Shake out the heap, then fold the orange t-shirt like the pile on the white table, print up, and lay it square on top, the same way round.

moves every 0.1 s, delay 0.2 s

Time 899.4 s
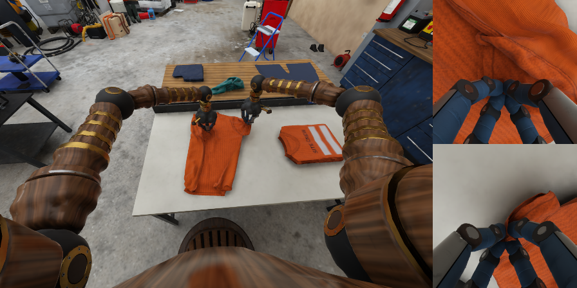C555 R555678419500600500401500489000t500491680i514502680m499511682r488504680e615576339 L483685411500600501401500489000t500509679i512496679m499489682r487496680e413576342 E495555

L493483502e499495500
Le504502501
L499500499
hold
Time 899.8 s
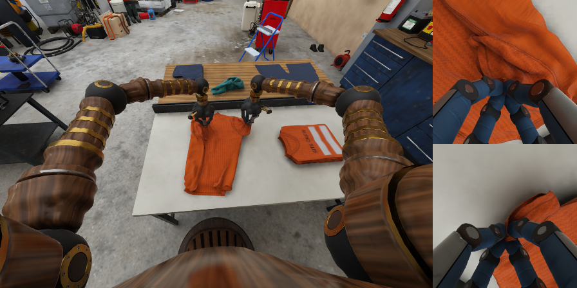C555 R555678419500600500401500489000t500491680i514502680m499511682r488504680e615576339 L480679413500600500401500489000t500509679i512496679m499489682r487496680e411573342 E495555

hold
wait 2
L498499499
hold
hold
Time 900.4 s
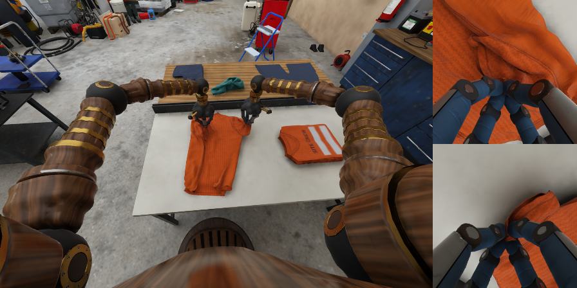C555 R555678419500600500401500489000t500491680i514502680m499511682r488504680e615576339 L480679413500600500401500489000t500509679i512496679m499489682r487496680e411573342 E495555

L499499498
hold
L494492501
L486479505
L479471508
L475472508e490488498
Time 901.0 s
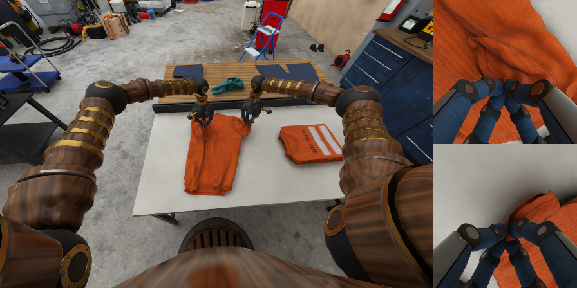C555 R555678419500600500401500489000t500491680i514502680m499511682r488504680e615576339 L478677414500600500401500489000t500509679i512496679m499489682r487496680e409571341 E495555

L472477507e490490498
L471482506e488494496
L467487505e487497496
L464491503e485500495
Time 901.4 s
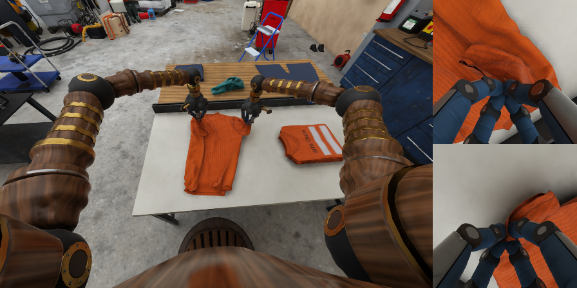C555 R555678419500600500401500489000t500491680i514502680m499511682r488504680e615576339 L469666418500600501401500489000t500509679i512496679m499489682r487496680e404566340 E495555

L459493503e482501493
L455494502e481499492
L455495501e481500492
L457497500e484502493
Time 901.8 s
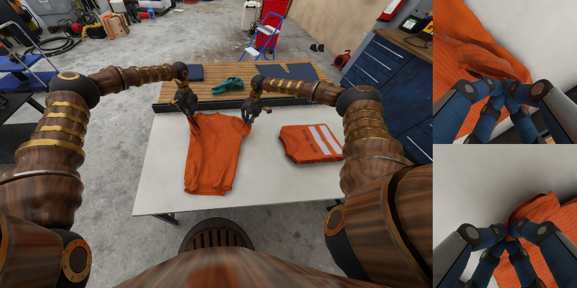C555 R555678419500600500401500489000t500491680i514502680m499511682r488504680e615575339 L451662420500600500401500489000t500509679i512496679m499489682r487496680e392563335 E495555

L460500500e486505493
L463500500e488505494
L466507498e489509493
L467511499e492511495
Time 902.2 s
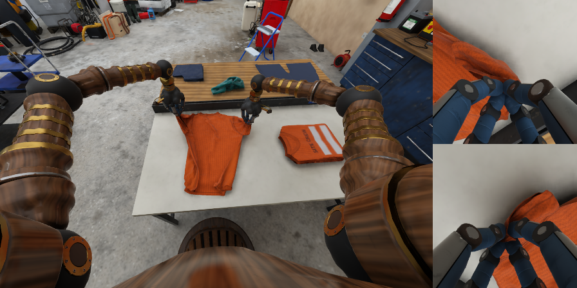C555 R555678420500600500401500489000t500491680i514502680m499511682r488504680e615576339 L433661421500600500401500489000t500509679i512496679m499489682r487496680e383563331 E495555

L468514499e494513496
L470518498e496514497
L472522498
L474524497
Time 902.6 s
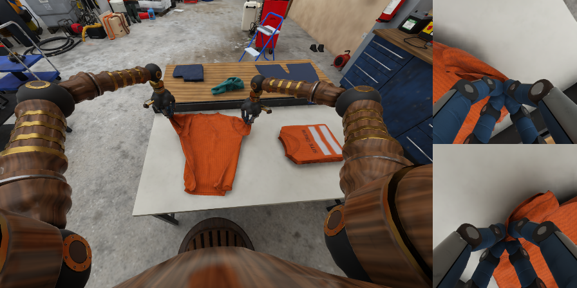C555 R555678419500600500401500489000t500491680i514502680m499511682r488504680e615576339 L419667421500600500401500489000t500509679i512496679m499489682r487496680e378567328 E495555

L481519497
L490508498
hold
hold
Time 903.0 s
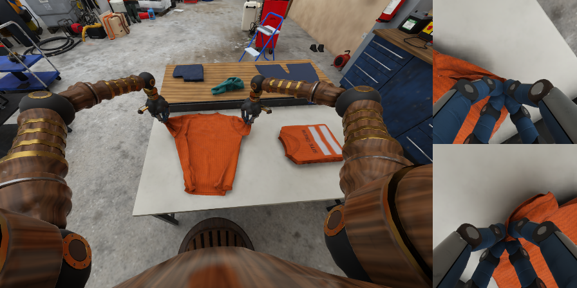C555 R555678419500600500401500489000t500491680i514502680m499511682r488504680e615576339 L409676421500600500401500489000t500509679i512496679m499489682r487496680e376572326 E495555

hold
hold
hold
L501499499
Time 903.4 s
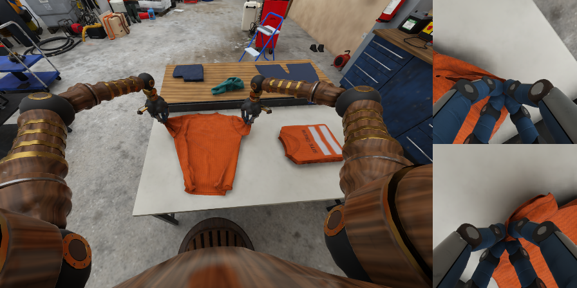C555 R555678419500600500401500489000t500491680i514502680m499511682r488504680e615576339 L409676421500600500401500489000t500509679i512496679m499489682r487496680e375572326 E495555

L502499499
hold
hold
hold
hold
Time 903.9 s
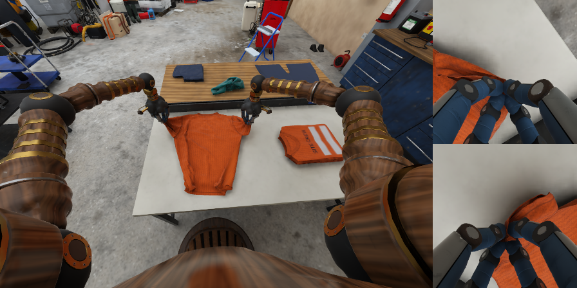C555 R555678419500600500401500489000t500491680i514502680m499511682r488504680e615576339 L409676421500600500401500489000t500509679i512496679m499489682r487496680e376572326 E495555

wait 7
R504504499500500502500
R508508500500500505500
R509510500500500507500
R509510500500500507500
R508511500499500506500
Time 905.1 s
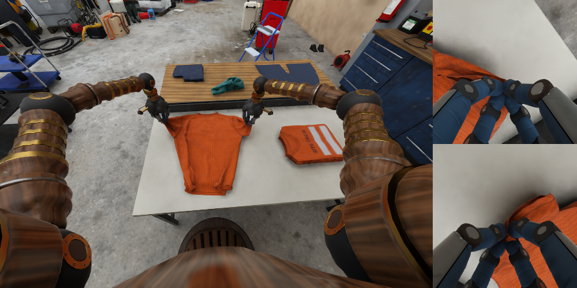C555 R558681420494600500401494489000t500491680i514502680m499511682r488504680e618580336 L409676421500600500401500489000t500509679i512496679m499489682r487496680e376572326 E495555

R507511500499500506500
R506512499500500507500
R507513499500501507500
R508514499499501507500
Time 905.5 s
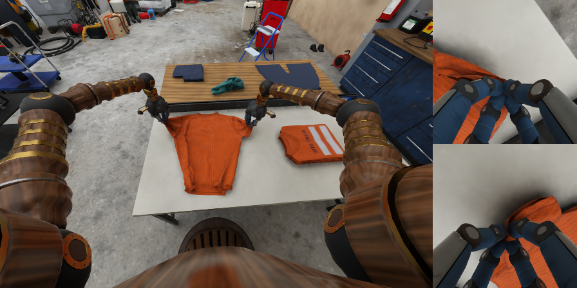C555 R560687420484599498402484489000t500491680i514502680m499511682r488504680e621587333 L409676421500600500401500489000t500509679i512496679m499489682r487496680e376572326 E495555

R507513498499500508500e498516497
R505510498500500508500
R504507499500500507500t500532476i456498464m501455462r544496463
R502503499500500504500t500521484i467498475m501467475r533496475
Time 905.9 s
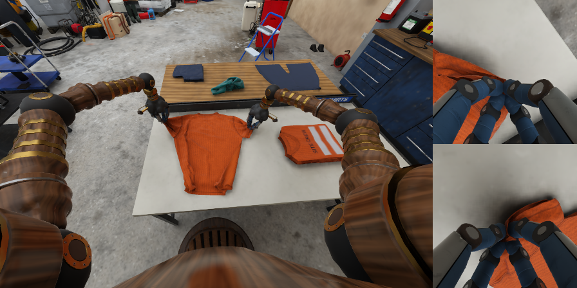C555 R563693420473596497404473490000t500491680i514502680m499511682r488504680e622593330 L409676421500600500401500489000t500509679i512496679m499489682r487496680e376572326 E495555

Rt500501494i491498491m501495492r508496491
Rt500485500i509498499m501516500r490496499
Rt500484500i511499500m501516498r487497500
Rt500485502i512499502m501516500r486498502
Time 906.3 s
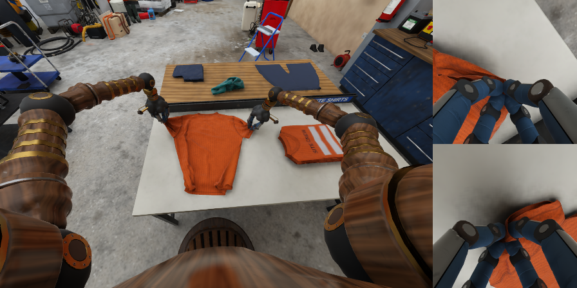C555 R563694420469595497405469490007t500486677i516501677m499513678r486501677e623595329 L409676421500600500401500489000t500509679i512496679m499489682r487496680e376572326 E495555

Rt500495500i506500501m501506499r493500501
Rt500501500i501500500m500501500r499500500
Ri499500500
hold
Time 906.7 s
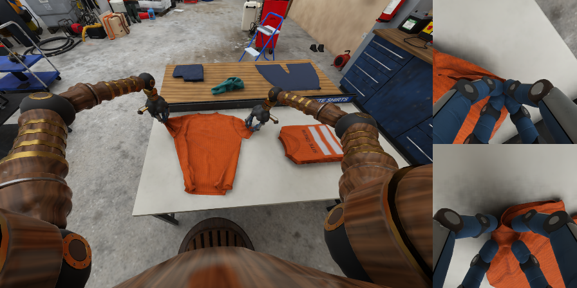C555 R563694420469595497405469490033t500474679i526500679m500526678r474500679e623595329 L409676421500600500401500489000t500509679i512496679m499489682r487496680e376572326 E495555

Rt500503499i495500498m500496499r505500498
Rt500507497i489500495m500490496r511500495
Rt500508496i488500494m500489494r512500494
R500494498500500498500t500502498i496500497m500496497r504500497
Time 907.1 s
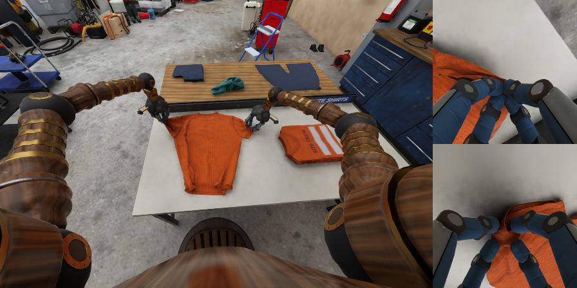C555 R563694420469595497405469490024t500478677i520500677m500522677r479500677e623595329 L409676421500600500401500489000t500509679i512496679m499489682r487496680e376572326 E495555

R501489498500500495500t500493502i508500503m500507503r492500503
R502483498501500493500t500488503i515500505m500513505r485500505
R502478498501500494500t500491503m500512504
R502477498501500494500m500507502r493500502
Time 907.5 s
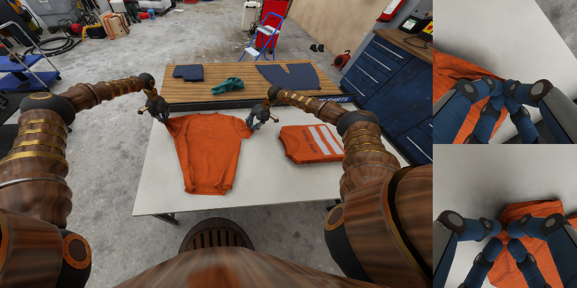C555 R564690420475597497404475490028t500475677i522500677m500523677r478500676e623591330 L409676421500600500401500489000t500509679i512496679m499489682r487496680e376572326 E495555

R501478497500500494500i503500501r497500501e497481507
R498482494500502495500e497482507
R494484491500504496500e499489503
R489485485500504497500e501491501
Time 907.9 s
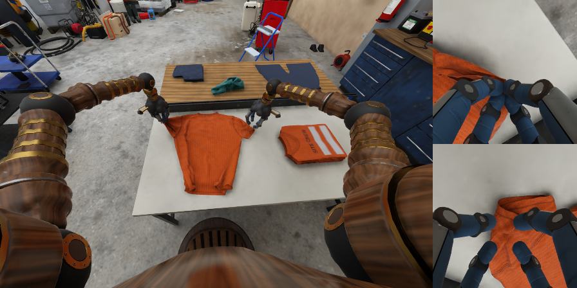C555 R565681419484599499402484491040t500470679i529500679m500529679r471500679e625582331 L409676421500600500401500489000t500509679i512496679m499489682r487496680e376572326 E495555

R484486480500505497500e500489503
R480486476500505497500e500489502
R476486471499505497500e499491502
R473487468499505497500e497489504
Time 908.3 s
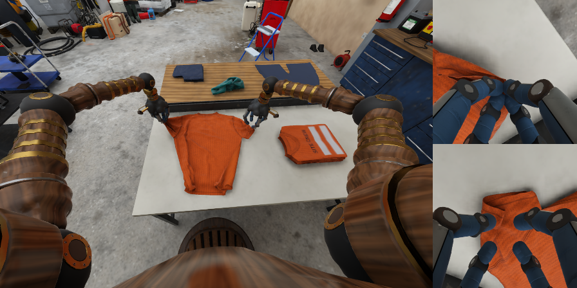C555 R558675411489599500401489498040t500470679i529500679m500529679r470500679e628577330 L409676421500600500401500489000t500509679i512496679m499489682r487496680e376572326 E495555

R471488466499504497500
R469489464499504497500
R468490463499505497500
R468492463500505497500e488492510
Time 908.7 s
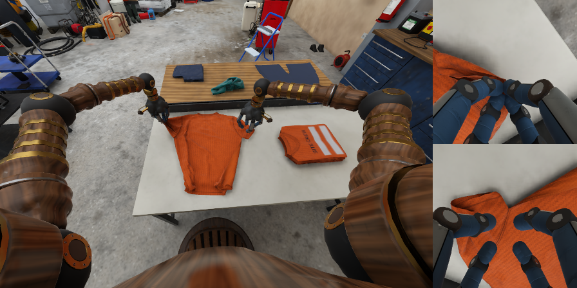C555 R546670397494600500400494506040t500470679i529500679m500530679r470500679e628572331 L409676421500600500401500489000t500509679i512496679m499489682r487496680e376572326 E495555

R469493464500504497500
R470494465499504497500
R472496466499505497500
R473498468499506499500e483501511
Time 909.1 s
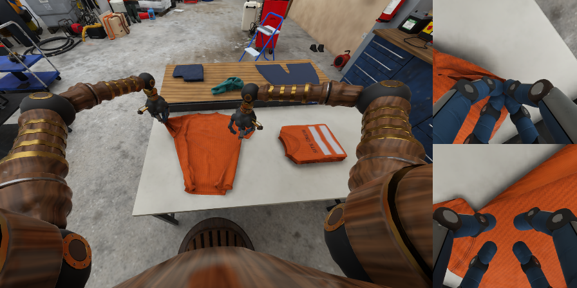C555 R534667383498600501401498512040t500470679i529500679m500530679r470500679e625568333 L409676421500600500401500489000t500509679i512496679m499489682r487496680e376572326 E495555

R475500469499506500500
R475500470499506500500
R475500469499507500500
R475500470500507500500
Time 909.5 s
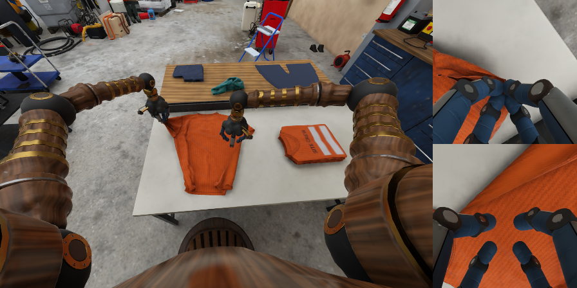C555 R521667368500600500403500522040t500470679i529500679m500530679r470500679e617569338 L409676421500600500401500489000t500509679i512496679m499489682r487496680e376572326 E495555

R475500470500506500500e484507509
R475500469500506501500e480505510
R475501469500507501500
R475501469499507500500
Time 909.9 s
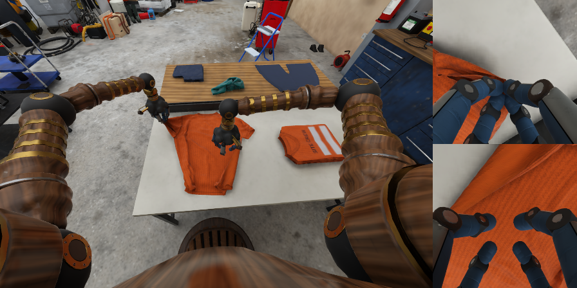C555 R511667357500600500405500531040t500470679i529500679m500530679r470500679e612571341 L409676421500600500401500489000t500509679i512496679m499489682r487496680e376572326 E495555

R474501469499506500500
R474503468500506500500
R474503469500507500500
R474504468500507501500e472512508
